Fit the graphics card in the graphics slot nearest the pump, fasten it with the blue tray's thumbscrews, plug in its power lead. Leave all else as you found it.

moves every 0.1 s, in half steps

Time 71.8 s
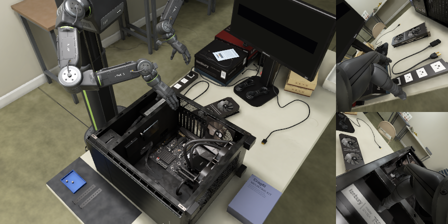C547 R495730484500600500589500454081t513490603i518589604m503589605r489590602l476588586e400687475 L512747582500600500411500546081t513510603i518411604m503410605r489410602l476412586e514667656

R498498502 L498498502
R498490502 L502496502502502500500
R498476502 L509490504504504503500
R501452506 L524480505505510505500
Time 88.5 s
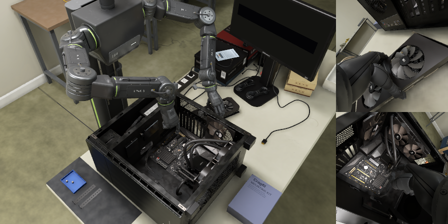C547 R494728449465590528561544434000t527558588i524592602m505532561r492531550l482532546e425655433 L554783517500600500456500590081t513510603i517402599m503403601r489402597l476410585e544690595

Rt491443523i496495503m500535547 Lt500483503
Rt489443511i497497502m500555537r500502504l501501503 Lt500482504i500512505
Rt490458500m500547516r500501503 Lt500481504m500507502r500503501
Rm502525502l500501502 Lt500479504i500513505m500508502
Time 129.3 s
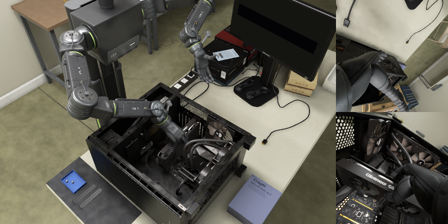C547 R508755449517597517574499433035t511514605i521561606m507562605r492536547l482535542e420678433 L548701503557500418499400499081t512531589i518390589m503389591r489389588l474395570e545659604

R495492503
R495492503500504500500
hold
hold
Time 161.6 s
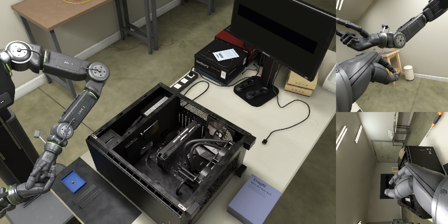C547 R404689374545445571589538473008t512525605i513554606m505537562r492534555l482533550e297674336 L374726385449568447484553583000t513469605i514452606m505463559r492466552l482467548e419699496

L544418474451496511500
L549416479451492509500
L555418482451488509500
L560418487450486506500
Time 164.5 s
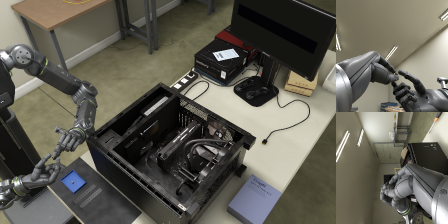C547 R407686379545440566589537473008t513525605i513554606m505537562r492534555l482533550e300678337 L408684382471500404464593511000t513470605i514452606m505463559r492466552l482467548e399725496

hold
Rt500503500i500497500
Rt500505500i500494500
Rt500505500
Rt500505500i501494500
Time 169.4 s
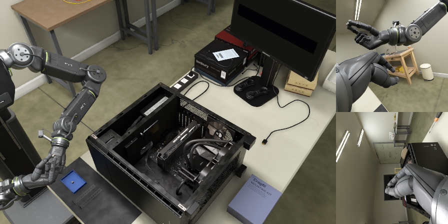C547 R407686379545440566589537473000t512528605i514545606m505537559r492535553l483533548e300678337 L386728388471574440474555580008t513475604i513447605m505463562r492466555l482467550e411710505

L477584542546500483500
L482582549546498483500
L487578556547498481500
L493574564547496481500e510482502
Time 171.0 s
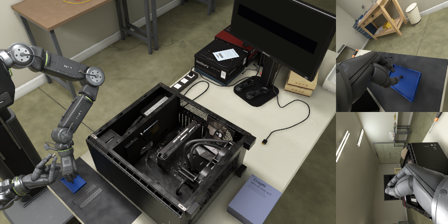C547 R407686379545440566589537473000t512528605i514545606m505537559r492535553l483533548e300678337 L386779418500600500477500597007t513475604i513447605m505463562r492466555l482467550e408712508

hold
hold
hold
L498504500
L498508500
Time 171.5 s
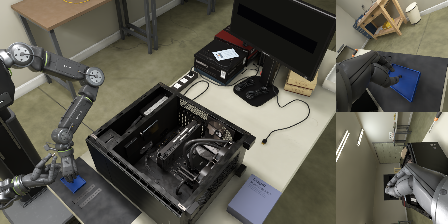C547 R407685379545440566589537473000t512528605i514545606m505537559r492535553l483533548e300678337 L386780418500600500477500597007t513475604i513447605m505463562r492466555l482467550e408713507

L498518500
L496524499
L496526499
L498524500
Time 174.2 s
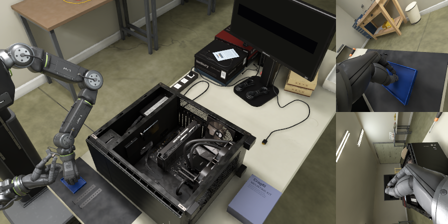C547 R407686379545440566589537473000t512528605i514545606m505537559r492535553l483533548e300678337 L386787417500600500477500597000t512470604i513453606m505463559r492466553l482467548e406716506

L500474502
L500454500
L500428500
L500406500e529460506
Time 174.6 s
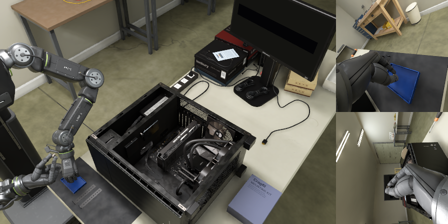C547 R407685379545440566589537473000t512528605i514545606m505537559r492535553l483533548e300678337 L386781418500600500477500597000t512470604i513453606m505463559r492466553l482467548e408714507

L498386498500502502500
L497380495497502504500
L493392486490506508500
L490410478485510513500
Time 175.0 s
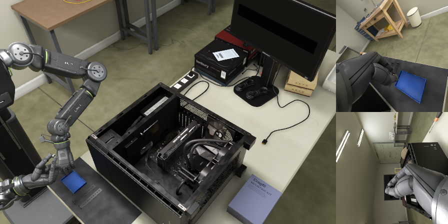C547 R407686379545440566589537473000t512528605i514545606m505537559r492535553l483533548e300678337 L386762417499600498478502597000t512470604i513453606m505463559r492466553l482467548e413706508

L487430465476514520500
L486444456469514524500
L489448453464514525500
L493448454460514527500
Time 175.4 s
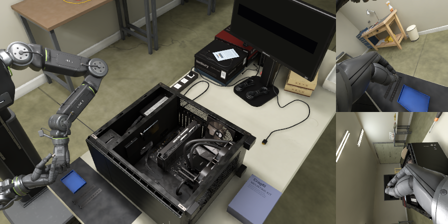C547 R407686379545440566589537473000t512528605i514545606m505537559r492535553l483533548e300678337 L384752410486598484484514598000t512470604i513453606m505463559r492466553l482467548e414703509

L499442455458512524500
L502438458456510524500
L508432461457508522500
L511430464455506522500
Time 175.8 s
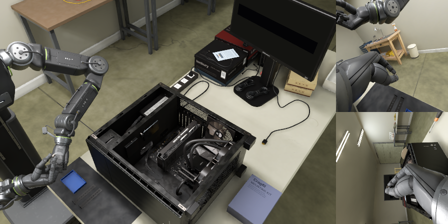C547 R407685379545440566589537473000t512528605i514545606m505537559r492535553l483533548e300678337 L384742402472589464487534593000t512470604i513453606m505463559r492466553l482467548e415701510

L516424469453504519500
L522422472454502517500
L527420477454500517500
L530418482454498515500
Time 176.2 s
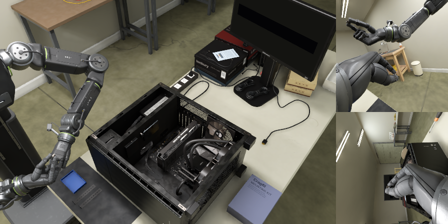C547 R407685379545440566589537473000t512528605i514545606m505537559r492535553l483533548e300678337 L387729396462573443485555582000t512470604i513453606m505463559r492466553l482467548e415700512

L535416487452496515500
L539414489453496513500
L544414495451494513500
L547414499451492511500
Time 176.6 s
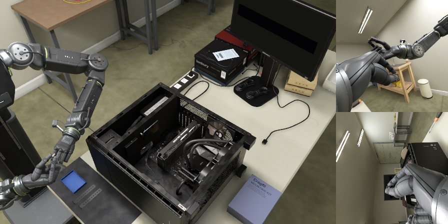C547 R407685379545440566589537473000t512528605i514545606m505537559r492535553l483533548e300678337 L393714393459553426478573565000t512470604i513453606m505463559r492466553l482467548e414701513

L550416506451490511500
L551416510453488509500
L554418517453486509500
L555418519453484509500
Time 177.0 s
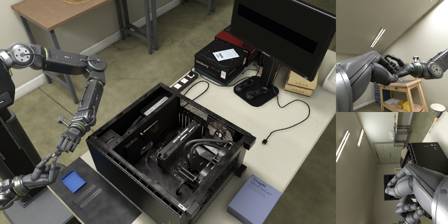C547 R407686379545440566589537473000t512528605i514545606m505537559r492535553l483533548e300678337 L402700394461530413471586542000t512470604i513453606m505463559r492466553l482467548e411704515

L556422524454484507500
L552430525458484506500
L544444523466486505500e482528496
L531460518475490503500
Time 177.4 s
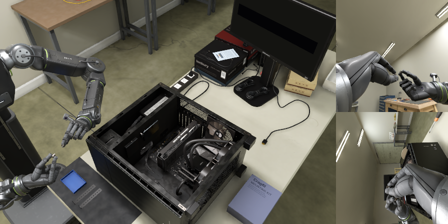C547 R407686379545440566589537473000t512528605i514545606m505537559r492535553l483533548e300678337 L411687398468507406465592518000t512470604i513453606m505463559r492466553l482467548e409708516

L516476511485494503500
hold
hold
hold
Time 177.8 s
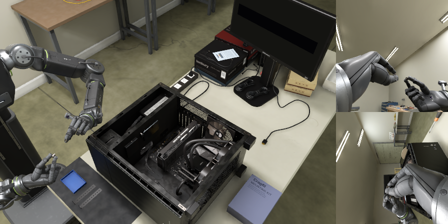C547 R407685379545440566589537473000t512528605i514545606m505537559r492535553l483533548e300678337 L413684399470500405464592512000t512470604i513453606m505463559r492466553l482467548e408710515

hold
B500502500
B500508500
B501517500
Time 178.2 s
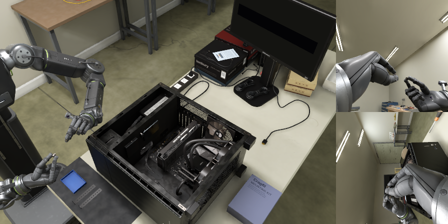C547 R408685380545439566589537473000t512528605i514545606m505537559r492535553l483533548e301678338 L414684400470501404464593512000t512470604i513453606m505463559r492466553l482467548e408710516

L503500507 B501527501
B502535501
B502543501
B502550501
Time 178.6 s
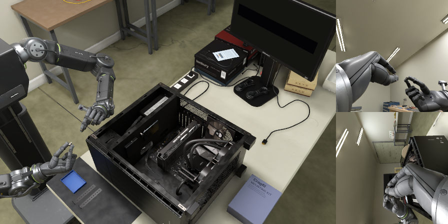C547 R419686392545440566589537474000t512528605i514545606m505537559r492535553l483533548e311678348 L426684412471500404464592512000t512470604i513453606m505463559r492466553l482467548e418710526

B502556501
B503560501
B503564501
B503567501
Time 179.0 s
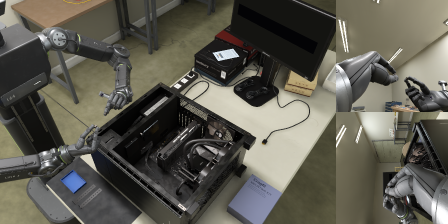C547 R438686411545440566589537474000t512528605i514545606m505537559r492535553l483533548e329678366 L444684430471500404464592511000t512470604i513453606m505463559r492466553l482467548e435710544

B503568501
B503567501
B502565502
B502562502
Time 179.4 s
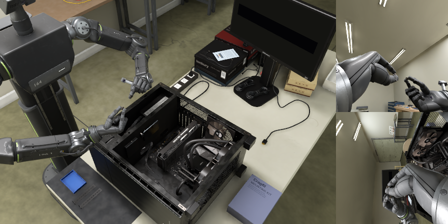C547 R458686432545440566589538474000t512528605i514545606m505537559r492535553l483533548e349678386 L464685451471500404463592511000t512470604i513453606m505463559r492466553l482467548e455710565

B502558501
B503553500
B502546501
B502538501
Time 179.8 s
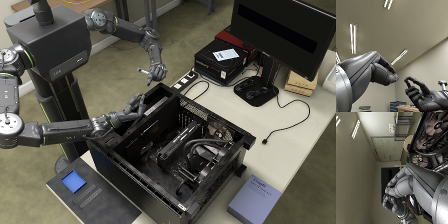C547 R473686447545440566589538474000t512528605i514545606m505537559r492535553l483533548e365678402 L479685467472500404463592511000t512470604i513453606m505463559r492466553l482467548e470710581

B501530501
B501521500
B500512500
B501506500
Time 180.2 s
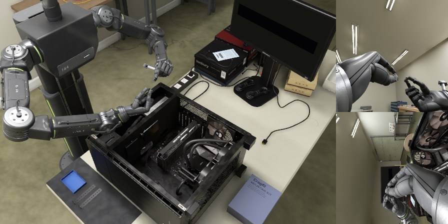C547 R478685453544440566589537474000t512528605i514545606m505537559r492535553l483533548e371678409 L485684473472500404463592511000t512470604i513453606m505463559r492466553l482467548e477710588

B504510500
B508522500
B511535500
B514546499
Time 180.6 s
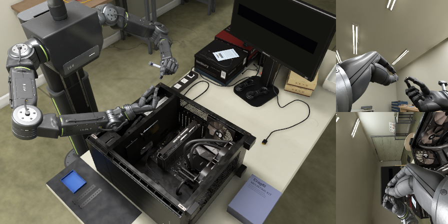C547 R487685457544439566589537475000t512528605i514545606m505537559r492535553l483533548e379678414 L493684477472501404464593511000t512470604i513453606m505463559r492466553l482467548e484710593

B517554499
B519559499
B520560500
B519559500
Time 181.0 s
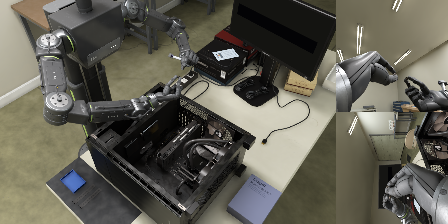C547 R510686471545440566589538474000t512528605i514545606m505537559r492535553l483533548e401678426 L516684491471500404463592511000t512470604i513453606m505463559r492466553l482467548e506710605

B518556500
B516549499
B513540499
B509528500
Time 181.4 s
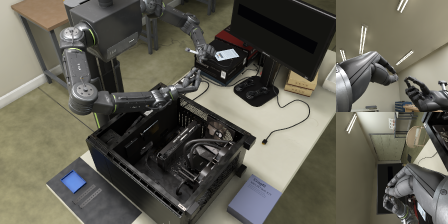C547 R528686482545440566589538474000t512528605i514545606m505537559r492535553l483533548e419678437 L534685502471500404463592511000t512470604i513453606m505463559r492466553l482467548e525710616

B505516500
hold
hold
hold
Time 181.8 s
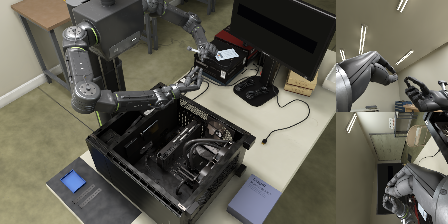C547 R528685482544440566589537474000t512528605i514545606m505537559r492535553l483533548e422678439 L535684502471500404464593511000t512470604i513453606m505463559r492466553l482467548e528710618

hold
hold
hold
hold
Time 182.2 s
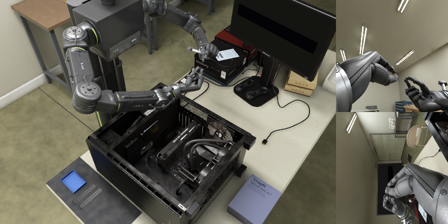C547 R529686483545440566589538474000t512528605i514545606m505537559r492535553l483533548e423678440 L536685503471500404463592511000t512470604i513453606m505463559r492466553l482467548e528710619

hold
R489506492
R487516485498500502500
R482528478489500504500
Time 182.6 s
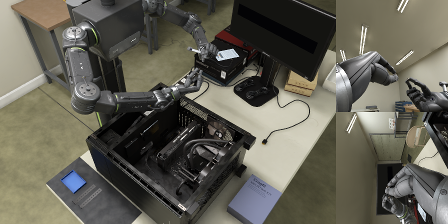C547 R528687481545440566589538474000t512528605i514545606m505537559r492535553l483533548e422678439 L535684502471500404464592511000t512470604i513453606m505463559r492466553l482467548e528710619

R482534478480500506500
R486534487469502510500
R495528497463502513500
R499526504456502516500
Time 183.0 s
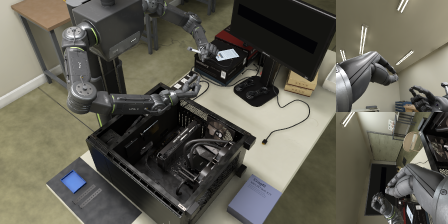C547 R526693479548455575586538467000t513528605i514545606m505537559r492535553l483533548e419676438 L535684502471500404464592511000t512470604i513453606m505463559r492466553l482467548e528710619

R501524506454500517500
R499524504452500517500
R496526501452500517500e498470498
R495526497452502515500e496470497
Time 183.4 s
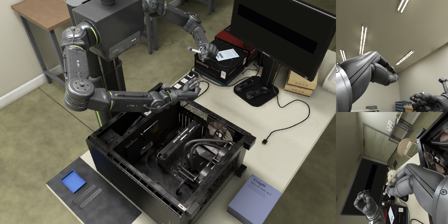C547 R527698480552481583583535457000t513528605i514545606m505537559r492535553l483533548e418672438 L535684502471500404464592511000t512470604i513453606m505463559r492466553l482467548e528710619

R493526495452502515500e493470496
R492526490450500514500e495478497
R490524488450500516500 Le502502498
R489524485452500517500
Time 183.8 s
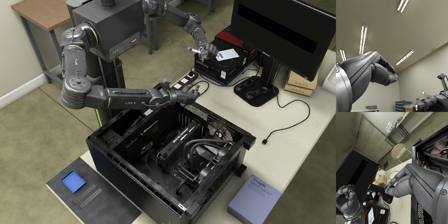C547 R526704478553509585580529447000t513528605i514545606m505537559r492535553l483533548e416669437 L535684502471500404464592511000t512470604i513453606m505463559r492466553l482467548e528710619

R487522483452500517500
R484524478452500517500
R483522474452500517500
R482520470452500517500
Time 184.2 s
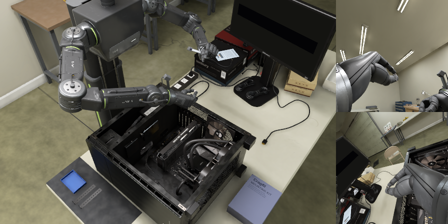C547 R524709474550536579578521441000t513528605i514545606m505537559r492535553l483533548e412672437 L535684502471500404464592511000t512470604i513453606m505463559r492466553l482467548e528710619

R480518469454500517500
R478516465454500517500
R477516463454500517500
R475514460454500517500
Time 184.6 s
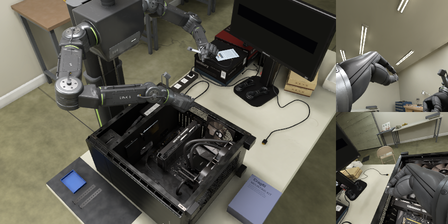C547 R520712468546559566576512436000t513528605i514545606m505537559r492535553l483533548e411669436 L535684502471500404464592511000t512470604i513453606m505463559r492466553l482467548e528710619

R475514460453500519500e498468500
R480522467460502516500e506478499
R488536477467502514500
R502560498478500510500
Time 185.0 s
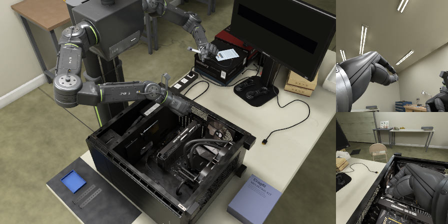C547 R517717462540576551575505434000t513528605i514545606m505537559r492535553l483533548e410666436 L535684502471500404464592511000t512470604i513453606m505463559r492466553l482467548e528709619

R515582515486500507500
R525596529493500503500
R530604535
R529604536e549574520
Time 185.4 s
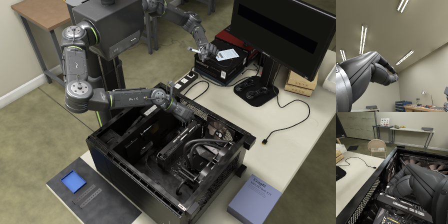C547 R522733466538579548575504434000t513528605i514545606m505537559r492535553l483533548e417674438 L535684502471500404464592511000t512470604i513453606m505463559r492466553l482467548e528709619

R527598536
R522580531
R516558524
R509534514
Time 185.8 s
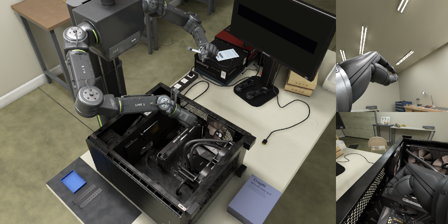C547 R525746470538579548575504434000t513528605i514545606m505537559r492535553l483533548e423685441 L535684502471500404464592511000t512470604i513453606m505463559r492466553l482467548e528710619

hold
hold
hold
hold
R499500504
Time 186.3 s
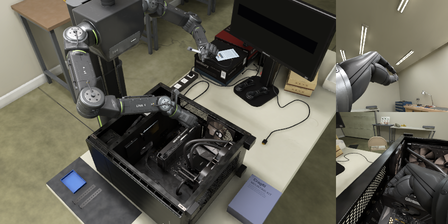C547 R526747471539579548575503434000t513528605i514545606m505537559r492535553l483533548e424687442 L535684502471500404464592511000t512470604i513453606m505463559r492466553l482467548e528710619

R503500507
R506502511
R511502515
R513504517
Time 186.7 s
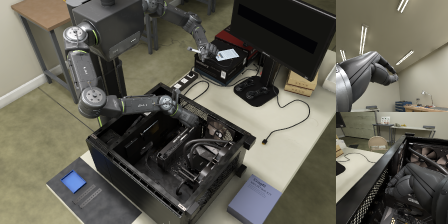C547 R527747472539579548575503434000t513528605i514545606m505537559r492535553l483533548e425687443 L535684502471500404464592511000t512470604i513453606m505463559r492466553l482467548e528710619

R513506517
R509508514
R508508512
R503508507
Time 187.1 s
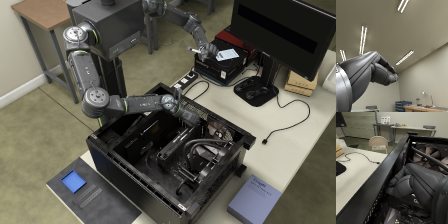C547 R529749475539579548575503434000t513528605i514545606m505537559r492535553l483533548e428689444 L535684502471500404464592511000t512470604i513453606m505463559r492466553l482467548e528710619

R501508504
R500508502
R498506502
R498504502
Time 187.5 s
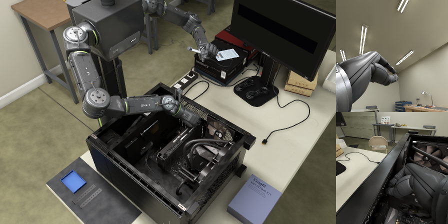C547 R530750475539579548575503434000t513528605i514545606m505537559r492535553l483533548e428690445 L535684502471500404464592511000t512470604i513453606m505463559r492466553l482467548e528710619

R498504502
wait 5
R498500500
R496498499
hold
R496496499
hold
R496496499
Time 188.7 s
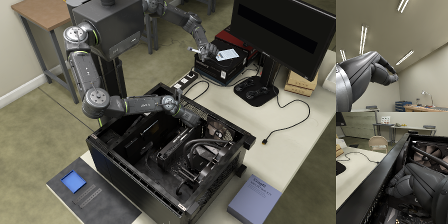C547 R529750475539579548575503434000t513528605i514545606m505537559r492535553l483533548e428690444 L535684502471500404464592511000t512470604i513453606m505463559r492466553l482467548e528710619

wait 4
R496496499
hold
hold
R496498499t501505498i500501499l500501499
hold
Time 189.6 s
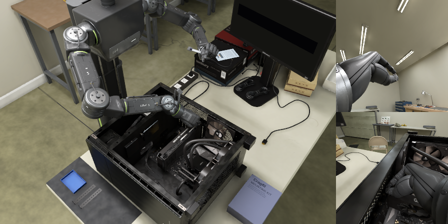C547 R529750474539579548575503434000t513529605i514544606m505537559r492535553l482533548e427690444 L535684502471500404464592511000t512470604i513453606m505463559r492466553l482467548e528710619

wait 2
Rt501502500
Rt500499500i500501500
Rt500499500
Rt500498500i500502501
Rt500497500i499504501
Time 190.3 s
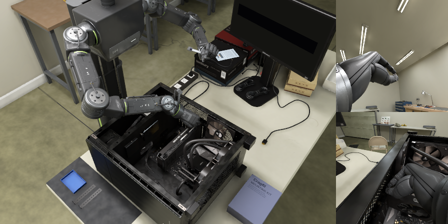C547 R529750474539579548575503434000t512529604i514544606m505537559r492535553l482534547e427690444 L535684502471500404464592511000t512470604i513453606m505463559r492466553l482467548e528710619

Rt500497500i499505501
Rt500496500i499508500m500500501r500500501l500500501
Rt500498500i499506499m500500502
Rt500500501i500503499m500500502r500500502l500500501
